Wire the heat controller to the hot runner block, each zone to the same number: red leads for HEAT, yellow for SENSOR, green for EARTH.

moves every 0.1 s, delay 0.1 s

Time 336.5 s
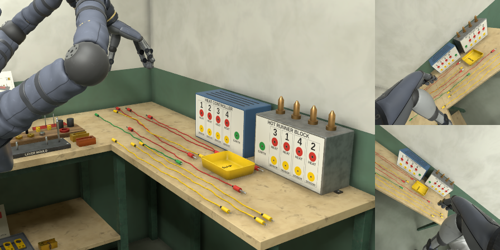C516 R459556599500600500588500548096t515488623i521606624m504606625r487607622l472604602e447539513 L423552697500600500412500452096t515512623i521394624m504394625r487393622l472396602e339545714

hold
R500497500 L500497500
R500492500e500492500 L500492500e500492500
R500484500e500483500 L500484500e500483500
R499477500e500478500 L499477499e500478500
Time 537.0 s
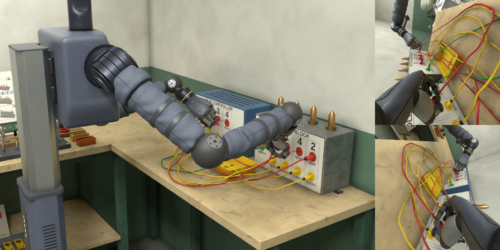C516 R576638631536590525443500582000t518537607i519552608m506544570r490541563l479540557e515603553 L523638715552580531449500586000t517464606i520450607m506457571r491459563l478461557e415625721

R500500500
L499500500500499500500
Lm500500499r499500499
L500500500
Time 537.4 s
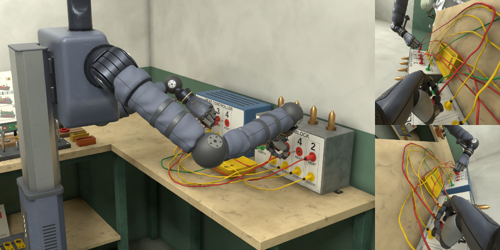C516 R576638631536590525443500582000t518537607i519552608m506544570r490541563l479540557e515603553 L523638715551580531448500586000t517464606i520450607m506457571r490459563l478461557e415626721

hold
L501500500499500501500
R502500501500501501500 L502500501498500503500
R505501503 L505500502496499506500e513497498
R507501505499502502500 L508501503495498508500
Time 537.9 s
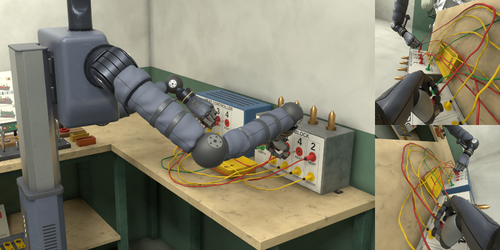C516 R576638631536590524444500583000t518537607i519552608m506544570r490541563l479540557e515603553 L523638715550581530448500586000t517464606i520450607m506457570r490459562l478461557e416625721

R508501506499502502500 L509501503495498507500
R508501505 L509500504497499504500
R507500505 L507500505499499502500
R505499503 L505499504
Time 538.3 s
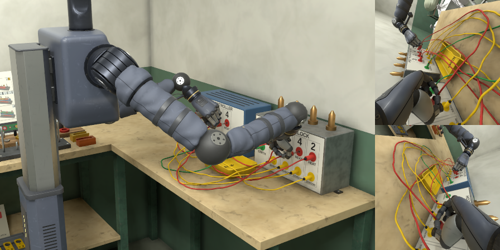C516 R580639633534591523445499584000t518537607i519551608m506544570r490541563l479540557e517602558 L526639716541587525446501584000t517464606i520450607m506457570r490459562l478461557e423623721

R504499502 L503500502
hold
hold
hold
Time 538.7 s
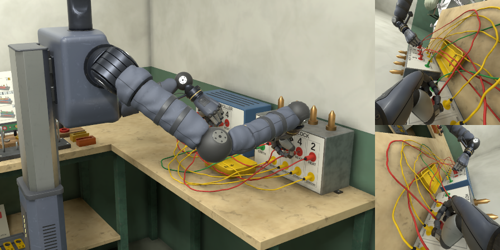C516 R581639634534591523445500584000t518537607i519552608m506544570r490541563l479540557e518602560 L528639717540588526446500584000t517464606i520450607m506457570r490459562l478461557e425622721

R502499502 L503499502
R506500504 L507500504
R511500507501500499500 L511500507
R515500509501501498500t500505498 L515500510
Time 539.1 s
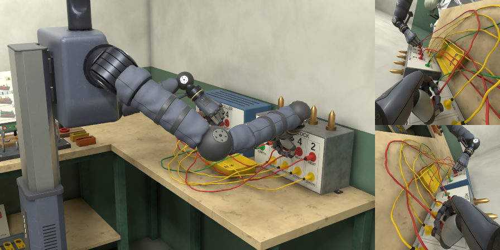C516 R583638635534591523445500584000t518537607i519551608m506544570r490541563l479540557e519601561 L529639718540588526446500584000t518464605i520450607m506457570r490459562l478461557e426621721

R516501511t500506497i501494496m500500499r500500499 L516501511
R517500511501500498500t500507497 L517501513m500500501
R515501509i501493496 L517500513t500495500r500500501
R512501507t499508497i502491495 L516500512
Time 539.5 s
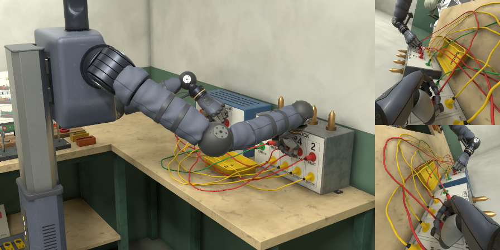C516 R586638637536590524445500584000t520537606i519553609m506544570r490541562l479540556e521600566 L532638719540588526446500584000t518464605i520450606m506457570r490459562l478461557e429620722

R505501503t498508496i502491494 L508500506t500494499
R500499500t498509496i502490494 L501499502i501506498
Ri502490493l500500499 Lt500493498i501507497
R501500501t498510495i502489493
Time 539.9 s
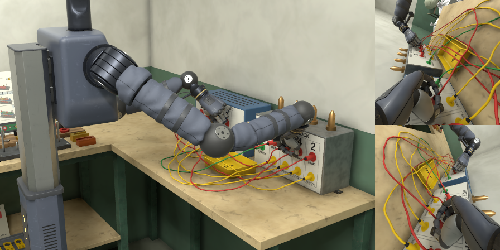C516 R587638638537590524446500584000t521538606i520552609m506544570r490541562l479540556e520600566 L533638720541588526446500584000t518464606i521450608m506457571r490459563l478461557e429619722

Lt500492497i500507496m500500499r500500499l501500499
Rt498511494i502488491 Lt500491496i500508495
hold
Rt499512494i503487491m500500499r500500499 Lt500494498i501506497
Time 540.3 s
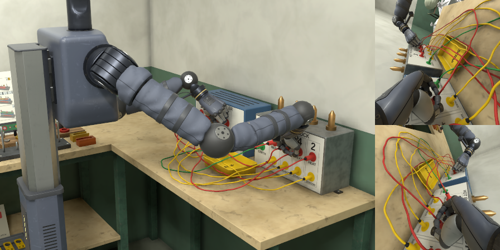C516 R587638638537590524446500584000t520538606i519552609m506544569r490541562l478540556e520601566 L533639720541588526446500584000t518464606i520450608m506457570r490459562l479461556e429620722

Rt499513493i503486490 Lt500495498i500504497
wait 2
Rt499514492i503485489l501501499 Lt500494498i501506497m500500501r500500501l500500501
Rt499510494i503489491l501500500 L502499502t500497499i500502498
Rt497497501i500505498m500500502r500500502l500500502 Lt499508503i499488502m500500502r500500502l500500502
R500500501t495482503i497522500m500501503r499500503l500499504 L501500501t498517503i497475502m500500502r500500502
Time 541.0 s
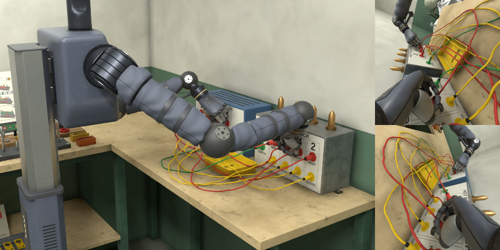C516 R587638638537590524446500584000t520538606i519553609m506544569r490541561l479540555e520600565 L533639720540588526446500584000t518464606i519450608m506457570r490459563l479461557e429620722

R500499501t496478503i497526500m500501504r499501503l500499504 L500500500t498520502i497473501m500500502r500500502l500500502
R498498500t497481502i497521501m500500502r500500502l500500502 L498498499m500500502r500500502
R497493499500500501500t499490499i499509500m500499503r500500502 L497494498t500507499m500500502
R494485498501501505500t500496499i500502500 L495487497i499498500
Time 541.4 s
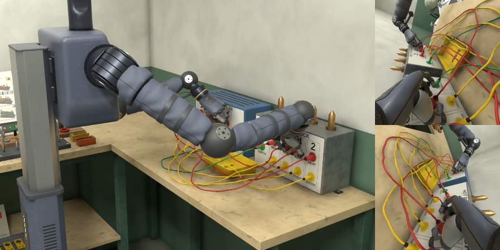C516 R587638638537590524446500584028t516518609i516577609m506544572r490542564l478539559e520600565 L533638720541588526446500584029t516483608i516422609m506457573r490459565l478461559e429620722

R491476499502501508500t500499499r500499501 L493480496t500501500
R487468499503501512500 L490471494
R482465496504501514500 L486466492
R474469488506501512500 L479467487e497500504
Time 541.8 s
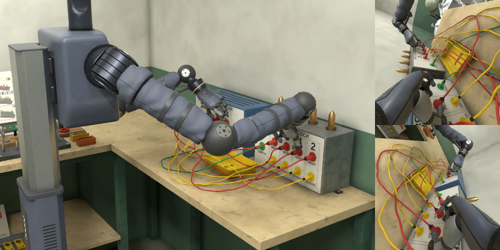C516 R583629638527593526447491584032t516514608i516579609m506543574r490541566l478539559e522598564 L530630718541588526446500584032t516485608i515420609m506457574r490459566l478461559e429618724

R467476478506500506500 L471473482e491504501
R461486468504500498500 L462482476e481509499
R458494464501499491500 L457491472e475511498
R460499468497499488500 L458497473e474512497
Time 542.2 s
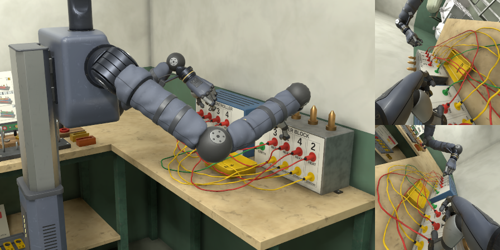C516 R569618629519593533449481584032t516514608i516579609m506543574r490540566l478539559e516599550 L518618711541587526446500584032t516485608i515420609m506457574r490459566l478461559e424620725

R467500476494499488500 L463499478e476510496
R477501485493499491500 L473501485e483507496
R486501492494499494500 L484501491
R495501497496500497500 L493501496
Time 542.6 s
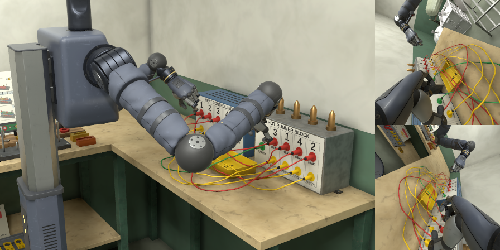C516 R555617618534590527446495584032t516514608i516579609m506543574r490540566l478539559e505597531 L503617701541587526446500584032t516485608i515420609m506457574r490459566l478461559e414624723

R499501499
hold
hold
hold
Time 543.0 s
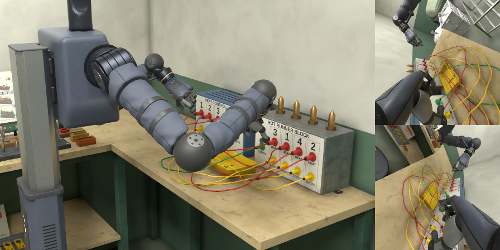C516 R554618617537590524446500584032t516514608i516579609m506543574r490540566l478539559e504596530 L501618700541588526446500584032t516485608i515420609m506457574r490459566l478461559e413625723

hold
hold
hold
hold
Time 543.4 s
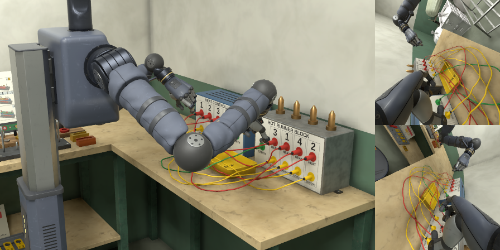C516 R554618617537590524446500584032t516514608i516579609m506543574r490540566l478539559e504596530 L501618700541588526446500584032t516485608i515420609m506457574r490459566l478461559e413625723

hold
hold
hold
hold
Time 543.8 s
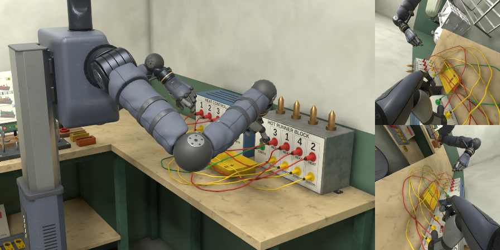C516 R554618617537590524446500584032t516514608i516579609m506543574r490540566l478539559e504596530 L501618700541588526446500584032t516485608i515420609m506457574r490459566l478461559e413625723

done
